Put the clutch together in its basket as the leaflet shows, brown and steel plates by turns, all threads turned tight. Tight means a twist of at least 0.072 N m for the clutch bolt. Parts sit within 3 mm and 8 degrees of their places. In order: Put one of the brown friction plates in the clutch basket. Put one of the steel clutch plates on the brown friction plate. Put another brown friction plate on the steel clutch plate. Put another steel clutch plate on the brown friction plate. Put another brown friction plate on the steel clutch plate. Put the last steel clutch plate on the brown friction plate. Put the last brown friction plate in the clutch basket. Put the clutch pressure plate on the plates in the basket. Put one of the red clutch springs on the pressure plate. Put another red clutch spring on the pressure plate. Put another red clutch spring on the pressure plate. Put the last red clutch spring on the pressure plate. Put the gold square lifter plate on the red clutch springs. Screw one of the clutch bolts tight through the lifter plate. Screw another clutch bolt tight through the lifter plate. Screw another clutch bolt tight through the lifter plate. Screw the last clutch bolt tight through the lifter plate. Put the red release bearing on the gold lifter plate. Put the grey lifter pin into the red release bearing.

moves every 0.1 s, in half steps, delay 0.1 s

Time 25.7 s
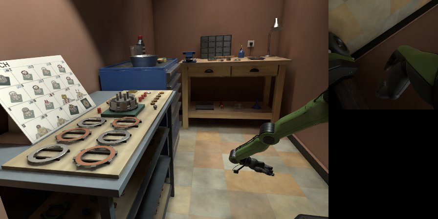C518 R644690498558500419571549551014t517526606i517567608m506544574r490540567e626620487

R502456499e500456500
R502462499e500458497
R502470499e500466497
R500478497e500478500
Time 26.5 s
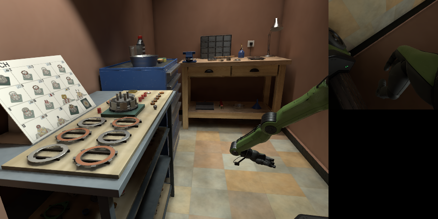C518 R645678498559501419570549552014t517526606i517567608m506544574r490540567e627607487

hold
R501498502
R501494502
R500486500e500486500
R499478498e498478501
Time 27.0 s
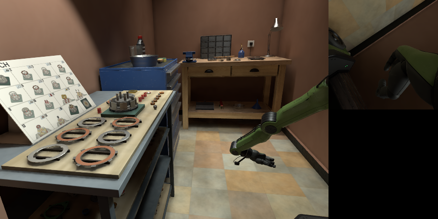C518 R645677498559501419570549552014t517526606i517567608m506544574r490540567e627607487

R499472498e498472501
R500466500e500466500
R500460500e500460500
R500454500e498456501
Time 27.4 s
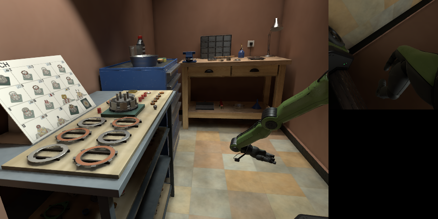C518 R645670498559501419570549552014t517526606i517567608m506544574r490540567e627601487

R500446500e497452503
R502444499e495450504
R502448499e497452503
R502450499e498454501
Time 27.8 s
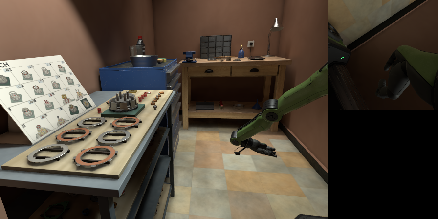C518 R645659498558500419571549551014t517526606i517567608m506544574r490540567e626591487

R502450499e498454501
R502452499e498454501
R502452499e500456500
R500452497e500456500
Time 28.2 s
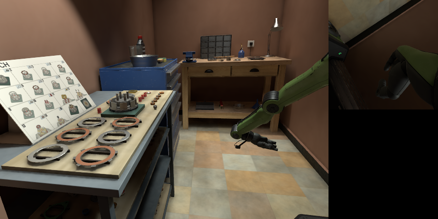C518 R644649498558500419571549551014t517526606i517567608m506544574r490540567e626581488

R500452497e500456500
R502452499e498454501
R503452497e498454501
R502452499e498454501
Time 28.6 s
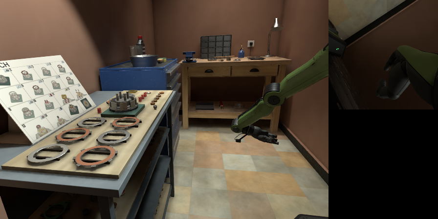C518 R645639498558500419571549551014t517526606i517567608m506544574r490540567e626571487

R500450497e498454501
R502450499e498454501
R502450499e498454501
R502454499e500456500
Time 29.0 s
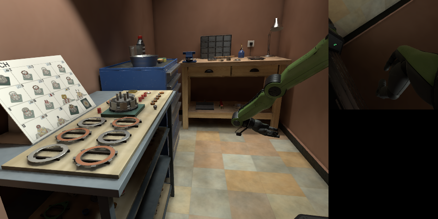C518 R644629498558500419571549551014t517526606i517567608m506544574r490540567e626561488

R502454499e500456500
R502450496e498454501
R500450497e498454501
R502452499e500456500
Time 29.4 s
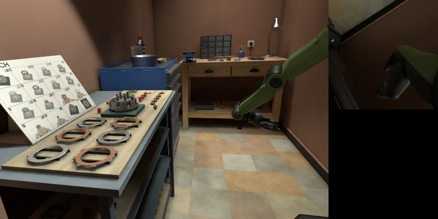C518 R644619498558500419571549551014t517526606i517567608m506544574r490540567e626551488

R502452499e500456500
R502452499e500456500
R502454499e500456500
R502452499e498454501
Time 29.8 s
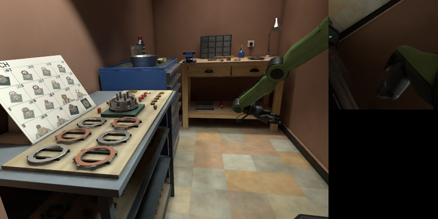C518 R644609498558500419571549551014t517526606i517567608m506544574r490540567e626541488

R500450497e498454501
R500452497e498454501
R502452499e498454501
R502452499e500456500
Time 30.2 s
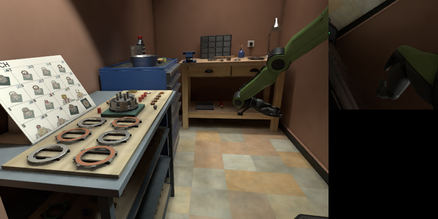C518 R644599498558500419571549551014t517526606i517567608m506544574r490540567e626531487

R502456499e502458499
R502464499e502460496
R502472499e500468497
R500482497e500480500
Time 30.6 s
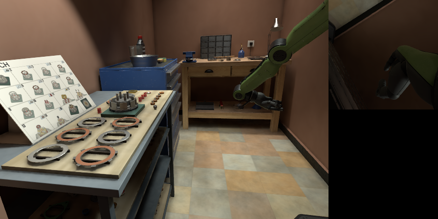C518 R645591498559501419570549552014t517526606i517567608m506544574r490540567e627521487

R499490498e500490500
R498494501
hold
hold
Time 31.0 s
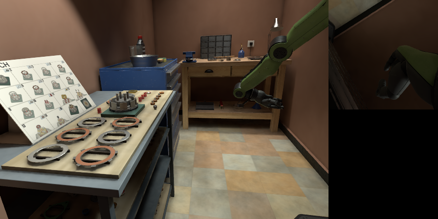C518 R645589498559501419570549552014t517526606i517567608m506544574r490540567e627519487

R503500503503500500500
R515506521510500502500
R530510545518500503500
R546514566527500504500
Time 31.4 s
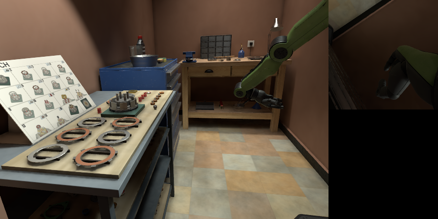C518 R648590503559507419570546555014t517526606i517567608m506544574r490540567e630519489

R554516580532500504500
R555512587534500506500
R555506590535498504500
R554500591535498504500
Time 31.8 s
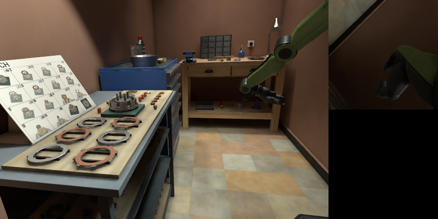C518 R658593519558525423569535563014t517526606i517567608m506544574r490540567e636519494

R554496591535496504500
R551490591535494504500
R549486589532494504500
R548480591532494504500
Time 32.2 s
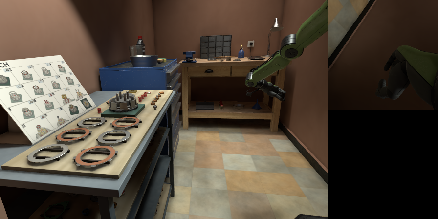C518 R670593539559546434566519572014t517526606i517567608m506544574r490540567e646518500

R545474590535492504500
R541470591534492503500
R539464590532492504500
R534460589531490505500
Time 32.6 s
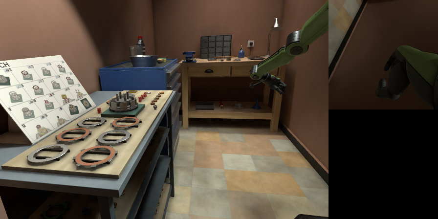C518 R680588559561562450562502578014t517526606i517567608m506544574r490540567e655514505

R530454588532488504500
R527450585531488503500
R524444584529486504500
R519442584529486504500
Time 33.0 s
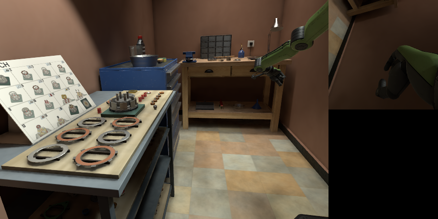C518 R686577579562573471555485582014t517526606i517567608m506544574r490540567e663509510

R513438581529484504500
R509434579529484504500
R504430576528482505500
R497428574527482504500
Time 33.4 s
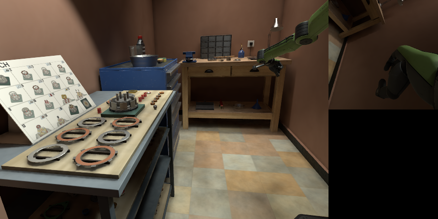C518 R689564597562579495546469583014t517526606i517567608m506544574r490540567e670503514

R491426570527480504500
R486424567525480505500
R479422562524478503500
R474420559524478503500
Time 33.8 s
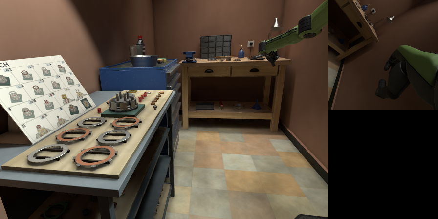C518 R687547613558579519535455582014t517526606i517567608m506544574r490540567e675496518

R467420554522476505500
R460418549521474503500
R454420544519474504500
R447422540518474503500
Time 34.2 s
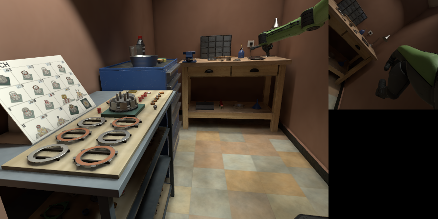C518 R679530626550576542521442579014t517526606i517567608m506544574r490540567e679487521

R442422534517472504500
R435426529515470503500
R430428523513470502500
R425434517511468504500
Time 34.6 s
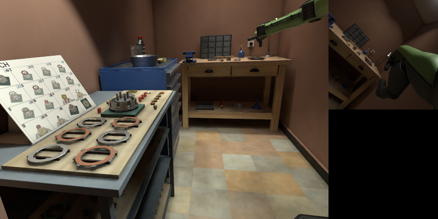C518 R665513634538571560507433574014t517526606i517567608m506544574r490540567e681478523

R420434510511468504500
R415442501508468501500
R411448497506468500500
R409454491506468500500
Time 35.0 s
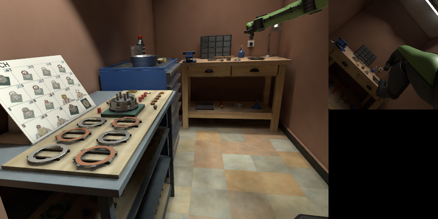C518 R647500636521567572490429569014t517526606i517567608m506544574r490540567e680469524

R406460485503468500500
R405466478500466500500
R404470471499466498500e484458503
R406480464497468497500
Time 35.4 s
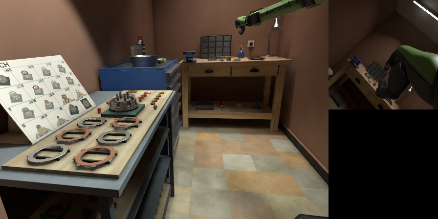C518 R625492632503566575474428564014t517526606i517567608m506544574r490540567e678462525

R407486458496468495500
R406494454493468495500
R410498450492468496500
R414506445490470495500
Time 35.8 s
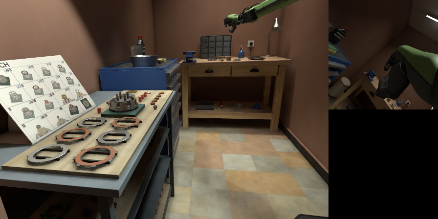C518 R604489623487568572456431558014t517526606i517567608m506544574r490540567e673452525

R417512439489470493500
R420516434488470492500
R426520431487472490500
R432528429487472490500
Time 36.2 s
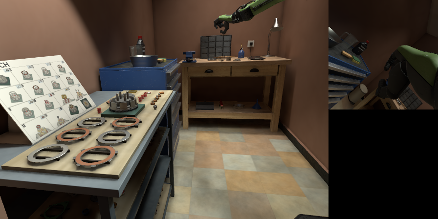C518 R586493609476575562441438552014t517526606i517567608m506544574r490540567e667445524

R437532425485474489500
R443536423484474487500
R447538422482476489500
R453542419481476487500
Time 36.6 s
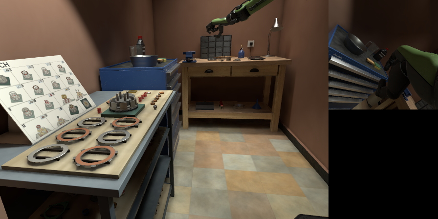C518 R573501592472583548426450545014t517526606i517567608m506544574r490540567e660440523

R459546417483478486500
R464548415481478484500
R472548414481478484500
R479550413481480484500
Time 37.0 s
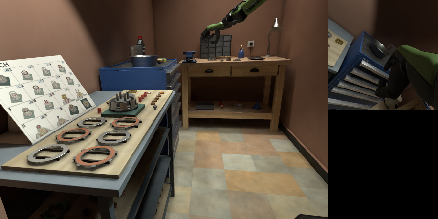C518 R564511574476592531415464538014t517526606i517567608m506544574r490540567e652437521

R483552412480482483500
R489554413480482480500
R494552413480482480500
R502552412480484480500
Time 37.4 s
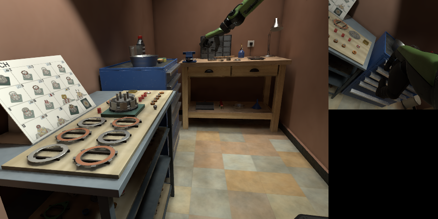C518 R561523554486598515406482529014t517526606i517567608m506544574r490540567e644435518

R508550417480486480500
R510540431484488482500
R507526452490492488500
R505514475495496494500
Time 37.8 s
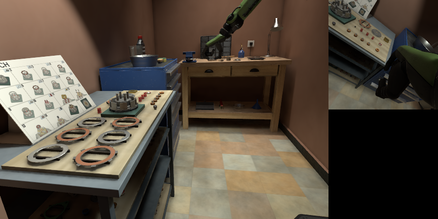C518 R563533537499600502402498521014t517526606i517567608m506544574r490540567e636434515

hold
hold
hold
hold
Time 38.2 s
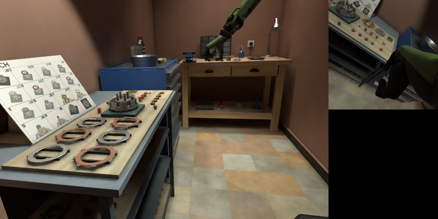C518 R563534535500600500402500520014t517526606i517567608m506544574r490540567e635434515

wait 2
B501500500
hold
B501500500
B501500500
